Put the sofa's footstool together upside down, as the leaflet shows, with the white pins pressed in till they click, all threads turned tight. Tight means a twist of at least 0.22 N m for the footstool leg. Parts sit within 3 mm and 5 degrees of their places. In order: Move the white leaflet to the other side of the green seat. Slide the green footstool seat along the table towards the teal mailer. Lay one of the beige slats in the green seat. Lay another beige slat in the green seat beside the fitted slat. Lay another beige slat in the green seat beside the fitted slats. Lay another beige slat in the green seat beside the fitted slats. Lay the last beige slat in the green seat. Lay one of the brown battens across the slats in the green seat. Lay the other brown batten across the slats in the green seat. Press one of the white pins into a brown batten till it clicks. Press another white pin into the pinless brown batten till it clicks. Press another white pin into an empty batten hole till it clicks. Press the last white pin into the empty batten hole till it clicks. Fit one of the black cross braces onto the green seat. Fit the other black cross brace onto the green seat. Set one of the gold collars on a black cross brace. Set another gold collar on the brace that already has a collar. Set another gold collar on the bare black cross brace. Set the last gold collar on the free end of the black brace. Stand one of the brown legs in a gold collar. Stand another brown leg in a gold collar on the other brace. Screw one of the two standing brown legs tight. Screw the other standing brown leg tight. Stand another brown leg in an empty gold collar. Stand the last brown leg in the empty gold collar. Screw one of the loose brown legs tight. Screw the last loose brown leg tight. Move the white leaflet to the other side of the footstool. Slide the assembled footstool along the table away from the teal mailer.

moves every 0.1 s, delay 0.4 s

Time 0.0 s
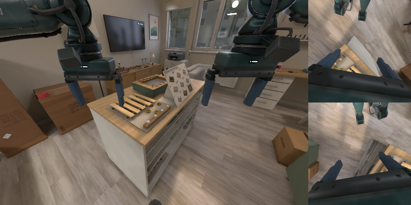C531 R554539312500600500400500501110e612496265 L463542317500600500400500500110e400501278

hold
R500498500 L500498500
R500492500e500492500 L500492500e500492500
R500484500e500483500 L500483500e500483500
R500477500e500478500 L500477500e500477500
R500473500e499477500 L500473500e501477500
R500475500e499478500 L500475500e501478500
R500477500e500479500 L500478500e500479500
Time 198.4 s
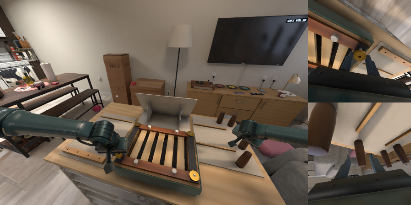C531 R634622346556576533448502585056e630543268 L462614322499596529400500497037e394535290

L500502500
hold
hold
R505506503 L500502500
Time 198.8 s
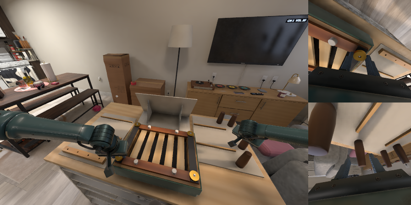C531 R634622346556576533448502585056e629543268 L462618322499596529400500497037e394537290

R509512506e499508504 L500505500
R512520508500500501500e496512505
R513523509
R514523509 L500500500
R512521508
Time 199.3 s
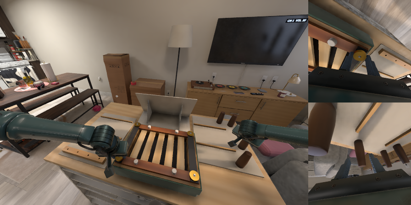C531 R635622346556576533448501585056e629543268 L462618322499596529400500497037e395538291

R509516506
R506511504
hold
R501501500
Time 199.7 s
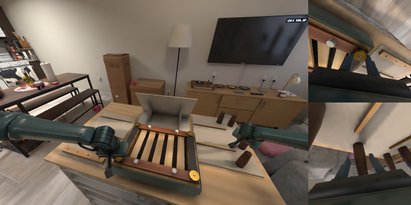C531 R640631350555577533448501585056e627548272 L462619322499596529400500497037e395538291

R500500500
R500500500500500500460 L500500500500500500510
R500500500500500500460 L500500500500500500509
R500500500500500500460
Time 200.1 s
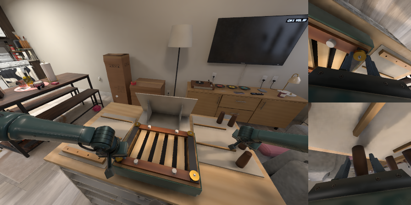C531 R643636352555577533448501585056e626550274 L462619321499596529400500497037e395538291

R500500500500500500460
R500500500500500500490
R500500500500500500490
R500500500500500500490
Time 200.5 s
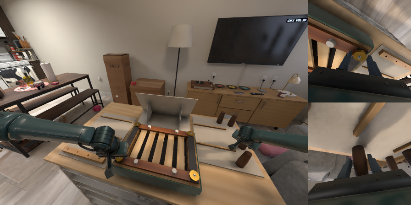C531 R643636352555577533448501585042e626550274 L462619322499596529400500497046e395538291

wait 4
R500485500 L499485501
R499469500 L495471503500498500504
R495455501500499500500 L484469508499491499500
R488451503500496500500 L472477514498485499500e485488483
R473457506500492500500 L465484519498481499500e484493482
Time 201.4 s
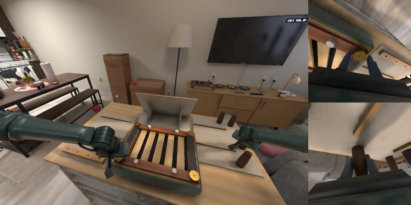C531 R643636352555577533447501585036e626550274 L462619322499596529400500497046e395538291

R459468509500489499500 L463488520498481499500e486496483
R450482511500487499500e494490510 L463490520497481498500
R445490512500486500500e491491515 L463489520497480498500
R444495512500485500500e489496518 L464489519498480499500
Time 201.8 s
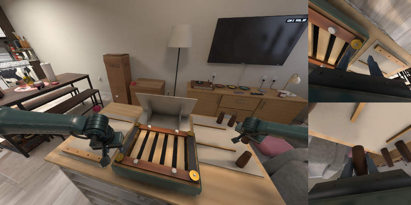C531 R641620352554577534445501584036e629544269 L455608325496596528401501485050e390533286

R444496512500485500500 L464489519498481499500
R443496512500485500500 L465490519498481499500
R443496511500484500500 L464490519497481499500
R443496511500484500500 L464490519497481499500
